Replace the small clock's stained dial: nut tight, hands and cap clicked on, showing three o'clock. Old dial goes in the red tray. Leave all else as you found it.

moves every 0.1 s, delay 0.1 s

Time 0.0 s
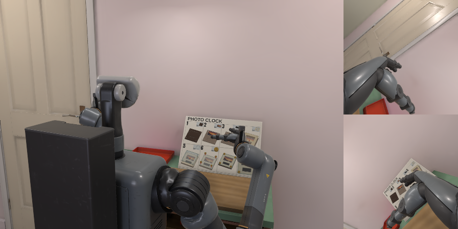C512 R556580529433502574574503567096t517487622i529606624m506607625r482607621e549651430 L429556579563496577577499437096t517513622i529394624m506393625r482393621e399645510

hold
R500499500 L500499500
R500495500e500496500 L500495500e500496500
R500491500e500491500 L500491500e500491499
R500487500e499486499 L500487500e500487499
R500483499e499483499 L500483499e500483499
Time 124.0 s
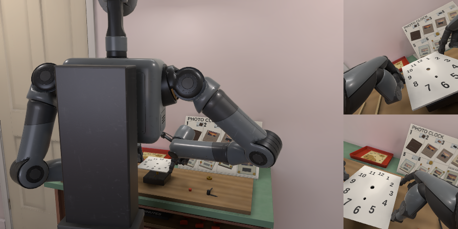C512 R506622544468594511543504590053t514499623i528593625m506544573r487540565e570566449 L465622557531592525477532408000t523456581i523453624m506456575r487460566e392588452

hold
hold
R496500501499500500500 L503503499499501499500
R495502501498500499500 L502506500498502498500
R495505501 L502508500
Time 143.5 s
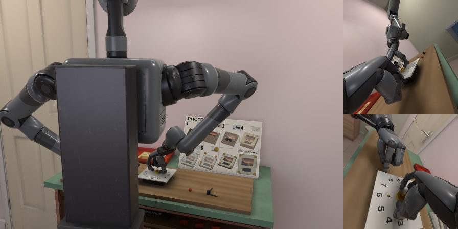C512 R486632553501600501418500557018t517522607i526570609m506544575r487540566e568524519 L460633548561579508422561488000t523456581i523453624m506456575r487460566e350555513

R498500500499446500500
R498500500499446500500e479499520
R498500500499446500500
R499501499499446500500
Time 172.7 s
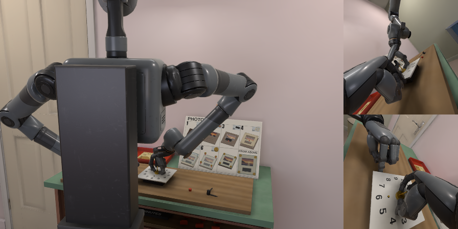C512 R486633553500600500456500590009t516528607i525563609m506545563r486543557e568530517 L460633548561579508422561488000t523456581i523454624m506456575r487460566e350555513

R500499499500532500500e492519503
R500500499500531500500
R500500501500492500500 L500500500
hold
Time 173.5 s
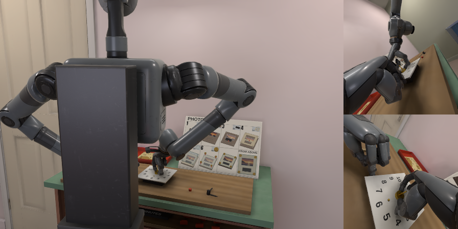C512 R487633553500600500472500596009t517528607i525563609m506545563r486543557e567534517 L460633548561579508422561488000t523456581i523454623m506456575r487460566e350555513

R500500499501515499500e494510503
R500500499501519499500
R500500499500519500500
R500500500500496500500 L500500500i500499501
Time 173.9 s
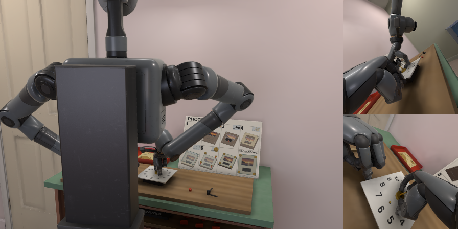C512 R487633552500600500496500600009t515528607i525563609m506545563r486543557e565539517 L460633549561579508422561488000t523456581i523454623m506456575r487460566e350555513

hold
Li500497501
hold
hold
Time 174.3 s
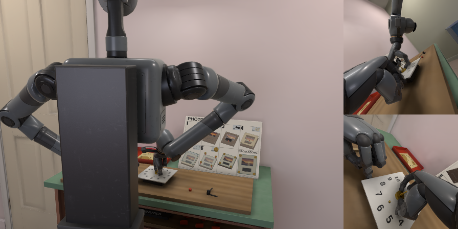C512 R487633552500600501486499599009t516528607i525562609m506545563r486543557e566537517 L460633549561579508422561488000t523456581i523454623m506456575r487460566e350555513

Rt505510496i499487493m500500501
Rt506518492i499481488r500500501e504510491
R499500500t506522489i498478485e508521481 Li500497501
Rt506524488i498476484r500500499e509526475
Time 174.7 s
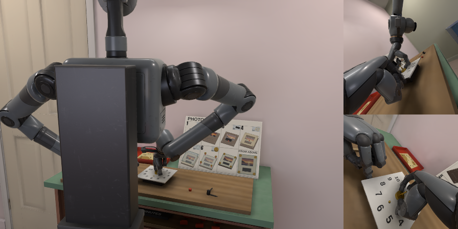C512 R487633552501600500486500599009t516528607i525562609m506545564r486543557e568541513 L459633549561579508422561488000t523456581i523454623m506456575r487460566e350555513

Rr500500499e507527474
R499500500t507524488m500500499e505527473
Re502527473
R499500500e500526472
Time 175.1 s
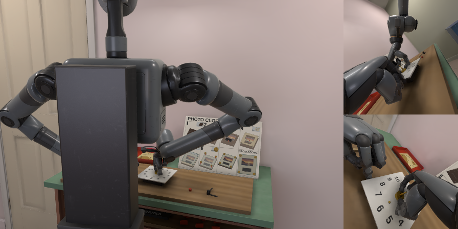C512 R487633552501600500486500599009t516528608i525562609m506545563r486543556e571552501 L459633549561579508422561488000t523456581i523454624m506456575r487460566e350555513

Re498527471 Li500497501
R499500500e496527471
Re493527471 Li500496501
Rt506521490i498479486e491525471
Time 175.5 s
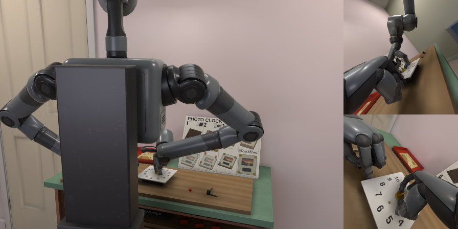C512 R487633552501600500486500599009t516528608i525562610m506545563r486543556e569563489 L459633549561579508422561488000t523456581i523454624m506456575r487460566e350555513

R499499500t503509496i499490495e493517480
Rt500499500i500501500e497507492 Li500495502
R499498501
Rt500498500i500502500
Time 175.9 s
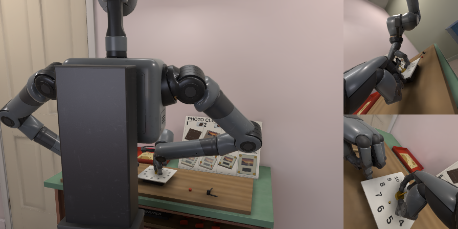C512 R487633552501600500486500599011t515527608i525563610m506545563r486543556e568567484 L459633549561579508422561488000t523456581i524452624m506456575r487460566e350555513

R500498500t501497500i500502500 Li500497501
R500498500t501496500i500504500
R500495500m500500501r500500501
R500489499t501500499i500503499m500499505r500499505 Li500499500
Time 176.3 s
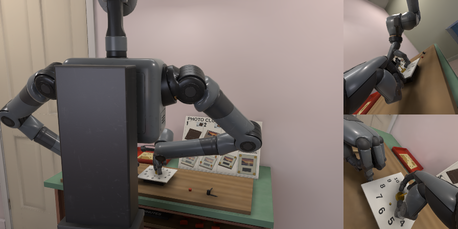C512 R487631552501600500486500599016t516523608i526567610m506545563r486543557e568567484 L460633549561579508422561488000t523456581i524450625m506456575r487460566e350555513

R504481498t501502499m500498507r500497506 Li500501500
R509475496t501502500m500499508r500498507 Li500502499
R522482486500494500500m500500506r500499505 L494498503
R539495476500488500500m500500504 L487495508i500501500
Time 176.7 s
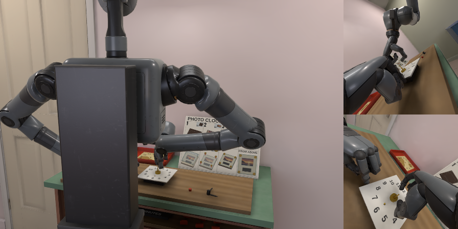C512 R492623550501600501483500598014t517525608i526568609m506544572r487540565e574561481 L459632549561579508422561488000t523456581i524452624m506456575r487460566e350555513

R549504469500485500500r500500502e535444463 L491491523500499504500
R552507467500485500500m500500501e528439464 L502488538499498508500i500501500
R552509468499486500500e519440467 L510486548498498510500
R552509469499486500500e511443471 L514485552498498510500
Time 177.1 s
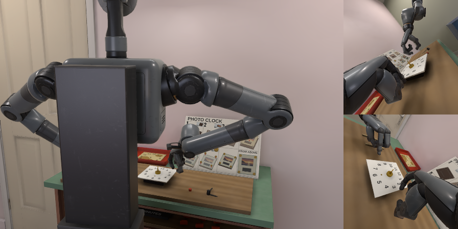C512 R514625536501600501461500592014t517525608i526568609m506544574r487540566e586536466 L458628564553584508417554486000t523456581i524452624m506456575r487460566e352548522

R550508470500486500500e504452475 L513487546499498509500
R546508471500487500500e501462477 L511489537499498508500
R539507473499489500500 L508491526499498506500
R532506477498491500500 L505494517500498504500
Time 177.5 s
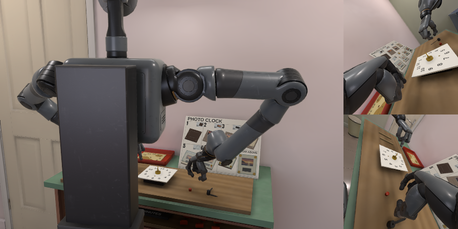C512 R534628524501600501444500583014t517525608i526568609m506544574r487540567e587519455 L462623581543590507412543482000t523456581i524452624m506456575r487460566e360540535

R523504484499493500500 L502497509
R515502490500496500500
R508501495
hold
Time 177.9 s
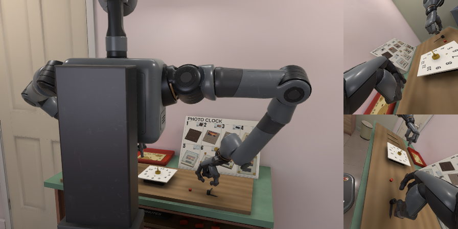C512 R541629519501600500438501579014t517525608i526568609m506544574r487540567e586519448 L462622583541591508411542481000t523456581i524452624m506456575r487460566e361539536

R500500500
hold
hold
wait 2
R500507500
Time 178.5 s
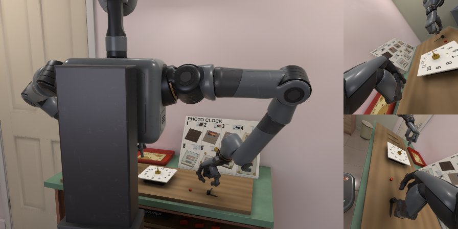C512 R541629519501600500438501579014t517525608i526568609m506544574r487540567e586519448 L462622583541591508411542481000t523456581i524452624m506456575r487460566e361539536

R501515500500499501500
R501516501
R500515500
R500513500
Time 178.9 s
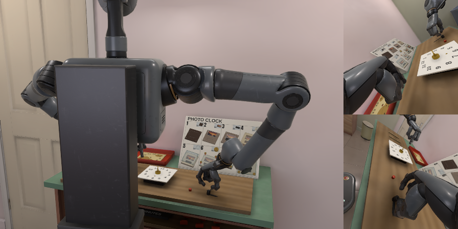C512 R541635519501600500438500578014t517525608i526568609m506544574r487540567e586525448 L462622583541591508411542481000t523456581i524452624m506456575r487460566e361539536

R500510500 L500500500
R500505500
hold
hold
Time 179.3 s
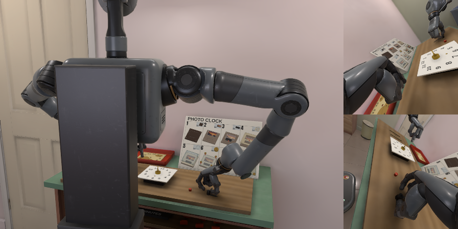C512 R541639519501600500438500578014t517525608i526568609m506544574r487540567e585528448 L462622583541591508411542481000t523456581i524452624m506456575r487460566e361539536

hold
hold
hold
R501500500
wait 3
Rt500505500i499495500
hold
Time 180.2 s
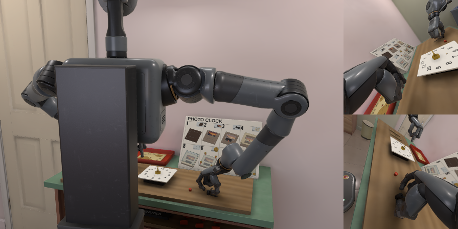C512 R542639519501600500438500578013t517526608i526567609m506544574r487540567e585528448 L462622583541591508411542481000t523456581i524452624m506456575r487460566e361539536

Ri499495500
Ri499495500
Ri499495500
Rt500501500i499495500
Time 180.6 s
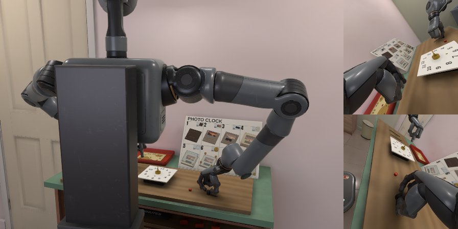C512 R542639519501600500438500578005t517530608i525560609m506544574r487540567e585528448 L462622583541591508411542481000t523456581i524452624m506456575r487460566e361539536

Rt500503500i499495500
Rt500499500i500499500
Rt501502498i500498498
Rt502505497i500495497m500500497r500500497
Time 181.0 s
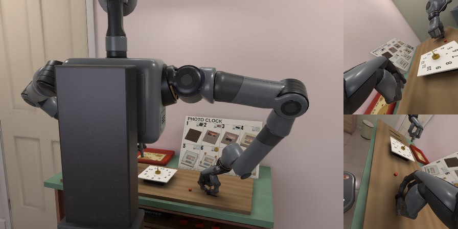C512 R542639519501600500438500578004t517530608i525557609m506544574r487540567e585528448 L462622583541591508411542481000t523456581i524452624m506456575r487460566e361539536

Rt501508496i499494496
Rm500500497r500500497
R500496500t501508498i499493497m500500497r500500497
R500489500m500500497r500500497
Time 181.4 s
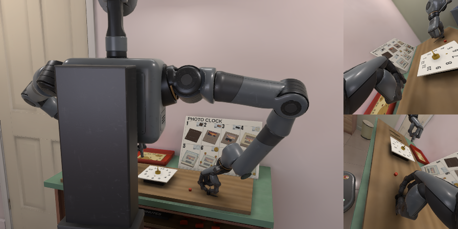C512 R542638519501600500438500578002t516531607i525557608m506544570r487540563e586527448 L462622583541591508411542481000t523456581i524452624m506456575r487460566e361539536

R497485506m500500497r500500497
R493486518m500500497r500500497
R491490527
R492496529m500500497r500501498
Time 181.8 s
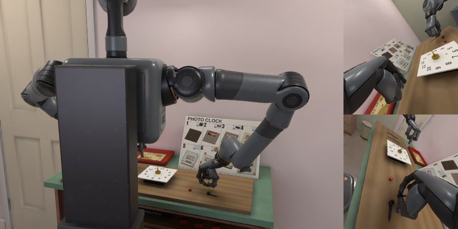C512 R539632526501600500438500578002t516532608i525557609m506544567r487540559e587523455 L462622583541591508411542481000t523456581i524452624m506456575r487460566e361539536

R492500528
R491501528
R490503528i499492496m500501498r500501499
R490506530500500499500
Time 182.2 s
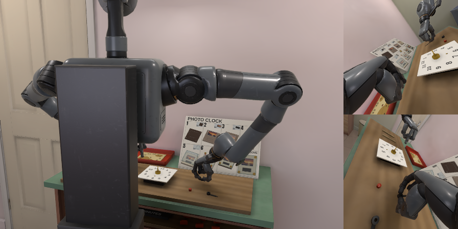C512 R535633538501600500438500579002t516532608i525556609m506544564r487541558e588524470 L462622583541591508411542481000t523456581i524452624m506456575r487460566e361539536

R492510525
R496513513
R499514503
R500512499
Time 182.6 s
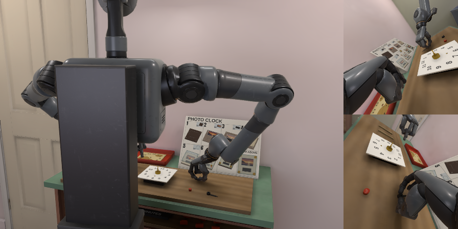C512 R533639545501600500438501579002t516532608i525556609m506545563r487542557e587529478 L462622583541591508411542481000t523456581i524452624m506456575r487460566e361539536

R500508499
R500503500500500500500
R500501500
hold
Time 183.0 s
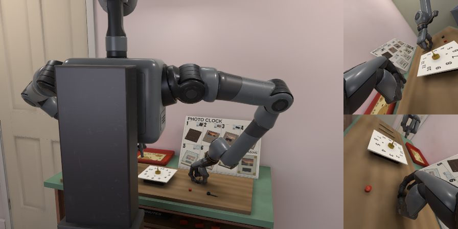C512 R533641545501600500438501579002t516532608i525556609m506545563r487542557e586531478 L462622583541591508411542481000t523456581i524452624m506456575r487460566e361539536

hold
hold
hold
hold
hold
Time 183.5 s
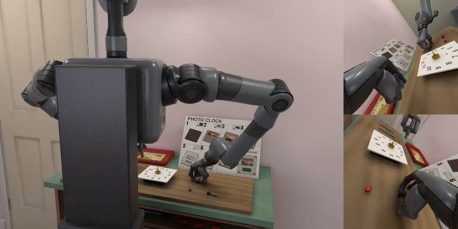C512 R533641545501600500438501579002t516532608i525556609m506545563r487542557e586531478 L462622583541591508411542481000t523456581i524452624m506456575r487460566e361539536

hold
Rt502504499i500496498
Rt500499500i500499500
R500499500i500501500
R500498500t500499500i500502500
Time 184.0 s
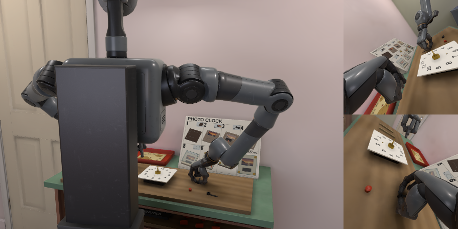C512 R533641545501600500438501579004t516530608i525557610m506545563r487542557e586531478 L462622583541591508411542481000t523456581i524452624m506456575r487460566e361539536

Rt500498500i500503500
R500498500t500497500i500503500
R500492500t501493500i501510500m500499504r500499504
R500485500t501496500m500500506r500499505
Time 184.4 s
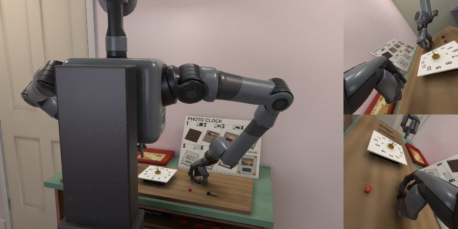C512 R533639545501600500438501579010t516526608i525562610m506544564r487541558e587529478 L462622583541591508411542481000t523456581i524452624m506456575r487460566e361539536

R500475500t501499500m500501507r500498506
R500468498500498500500m500500506r500499505
R502471491500487500500m500499505r500500504
R504479482500474500500i500499499m500499504
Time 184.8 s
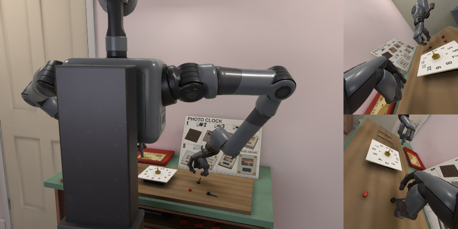C512 R534627543501600500432501573015t517525608i526568610m506544573r487540565e587518476 L462622583541591508411542481000t523456581i524452624m506456575r487460566e361539536

R505489480499461500500
R505498482499451500500r500500501
R505504483499447501500
R505506481499446500500
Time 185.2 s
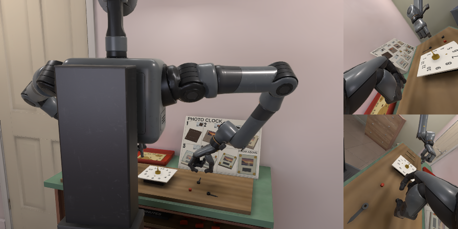C512 R536625535501600501401501515014t517525608i526567609m506544575r487540566e587518477 L463622583541591508411542481000t523456581i524452624m506456575r487460566e361539536

R505507479499446500500
R505507478499447500500
R506508477499448500500
R506508478499450499500
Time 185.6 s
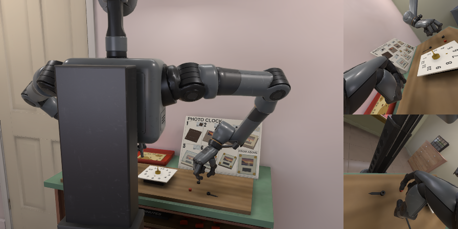C512 R538628525500600501420501440014t517525608i526567609m506544575r487540567e585523486 L462622583541591508411542481000t523456581i524452624m506456575r487460566e361539536

R504507482499457499500e494504521
R503505486499465500500
R502504490499475500500
R501503493499484499500
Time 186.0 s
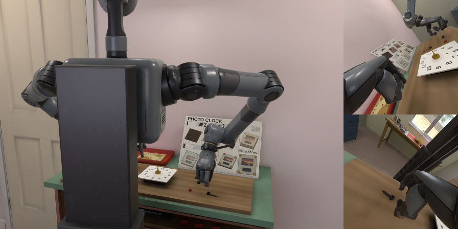C512 R540630519500600500462500408014t517525608i526567609m506544575r487540567e583525493 L462622583541591508411542481000t523456581i524452624m506456575r487460566e361539536

R500502497500492499500
hold
R500500500
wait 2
R500509500
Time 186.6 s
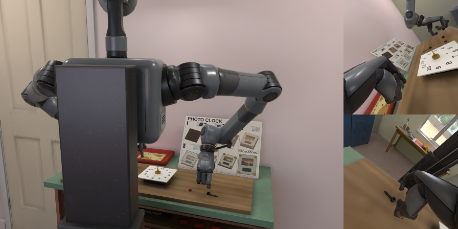C512 R540631518501600500468501405014t517525608i526567609m506544575r487540567e583525494 L462622583541591508411542481000t523456581i524452624m506456575r487460566e361539536

R499517499
R499519499
R500517500
R500514500
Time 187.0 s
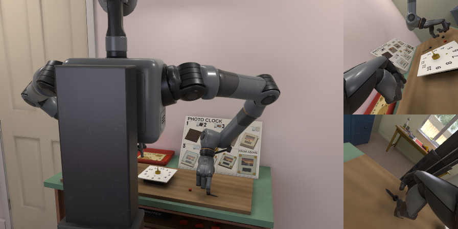C512 R540637518501600500468501405014t517525608i526567609m506544575r487540567e581530496 L462622583541591508411542481000t523456581i524452624m506456575r487460566e361539536

R500511499
R500507499
hold
hold
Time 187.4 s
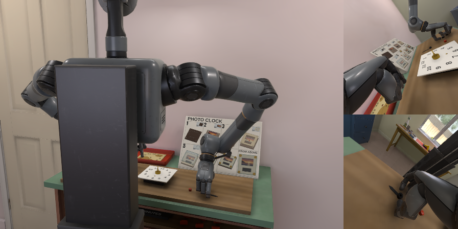C512 R540641518501600500468501405013t517525608i526567609m506544575r487540567e581532497 L462622583541591508411542481000t523456581i524452624m506456575r487460566e361539536

hold
hold
Rt500504500i499495500
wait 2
Rt500503500i499495500
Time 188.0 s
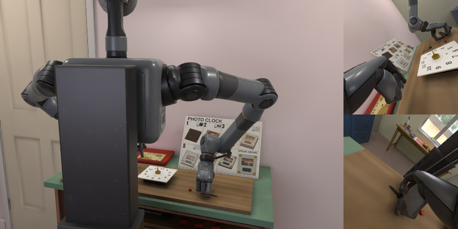C512 R540641518501600500468501405008t517529608i525563609m506544575r487540567e581532497 L462622583541591508411542481000t523456581i524452624m506456575r487460566e361539536

hold
Ri499495500
Rt500502500i499495500
Rt500498500i500499500
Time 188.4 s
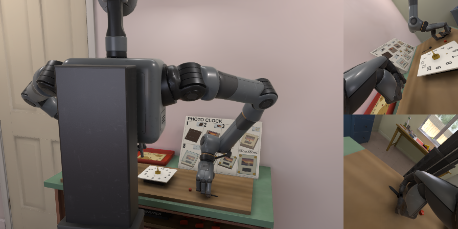C512 R540641518501600500468501405004t517530608i525557609m506544575r487540567e581532497 L462622583541591508411542481000t523456581i524452624m506456575r487460566e361539536

Rt501502498i500498498m500500499r500500499
Rt501506497i500495496m500500497r500500497
Rt501509497i499493496
Rt501507498m500500497r500500497
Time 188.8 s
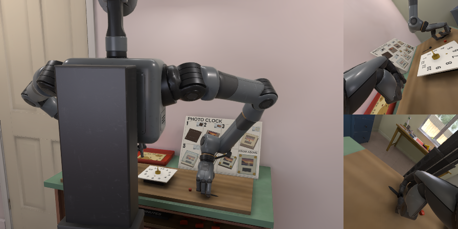C512 R540641518501600500468501405002t517531606i525557608m506544572r487540564e581532497 L462622583541591508411542481000t523456581i524452624m506456575r487460566e361539536

R499496500t501508498i499492497m500500497r500500497
R498490501t502508497i499491496m500500497r500500497
R496485503t502509497m500500497r500500497
R493482505m500500497r500500497
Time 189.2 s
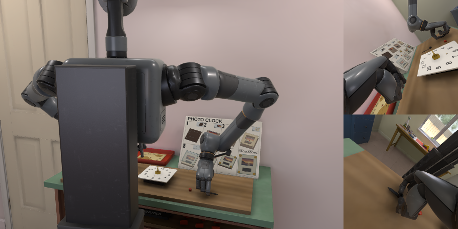C512 R539638518501600501468501405002t516532607i525556609m506544569r487540560e581530496 L462622583541591508411542481000t523456581i524452624m506456575r487460566e361539536

R486477509
R477469515i499491495m500500497r500501498
R468468520
R459475526
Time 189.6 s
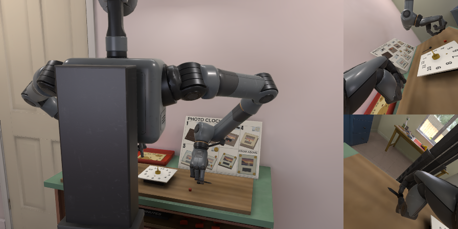C512 R529625524501600501468501405001t516532607i525556609m506544565r487541558e580526500 L463622583541591508411542481000t523456581i524452624m506456575r487460566e361539536

R452483530m500501498r500501499e480507535
R449491533e473511540
R449496533
R450498531500499501500
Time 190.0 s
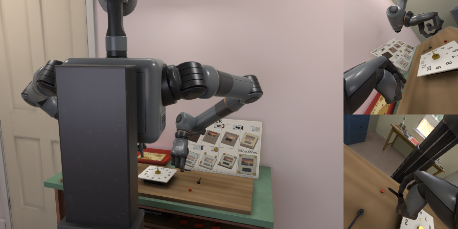C512 R507621538501600500468500405002t516532607i525556609m506545563r487542557e569531516 L462622583541591508411542481000t523456581i524452624m506456575r487460566e361539536

R455499528
R461499524
R469499519
R478499514
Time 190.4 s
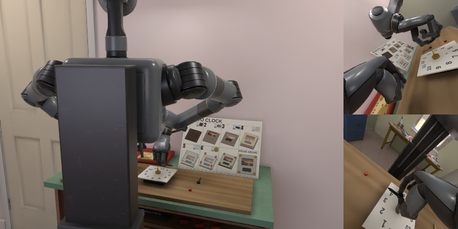C512 R490620549500600499469500405002t516532607i525556609m506545563r487542557e555536527 L462622583541591508411542481000t523456581i524452624m506456575r487460566e361539536

R485501509
R490503506
R494505504
R497507502
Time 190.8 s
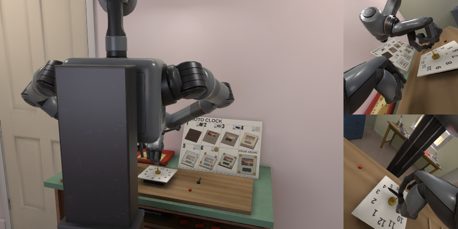C512 R485621552500600500469500405002t516532607i525556609m506545563r487542557e550538530 L462622583541591508411542481000t523456581i524452624m506456575r487460566e361539536

R499507500
hold
hold
hold
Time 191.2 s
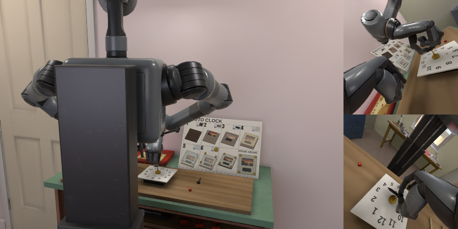C512 R484623552500600500469500405002t516532607i525556609m506545563r487542557e549539530 L462622583541591508411542481000t523456581i524452624m506456575r487460566e361539536

hold
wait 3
R501501500497500500500
R502502500494501500500
hold
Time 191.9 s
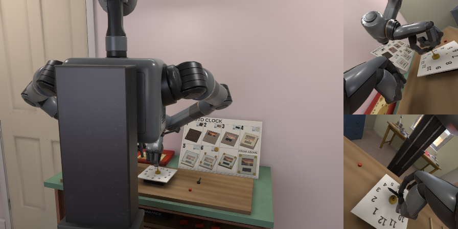C512 R485624552500600496468496405002t516532607i525556609m506545563r487542557e548540530 L462622583541591508411542481000t523456581i524452624m506456575r487460566e361539536

hold
hold
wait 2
Rt503508497i499490494r500501499
hold
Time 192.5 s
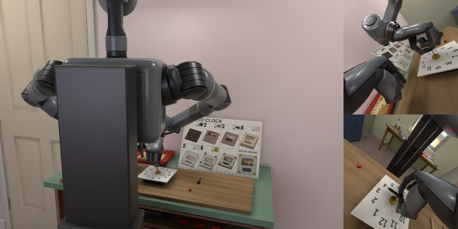C512 R485624552500600495468495405002t516532607i525556609m506545563r487542557e548540530 L462622583541591508411542481000t523456581i524452624m506456575r487460566e361539536

hold
R501504499498499501500
R501508499497498501500
R500510500498499500500
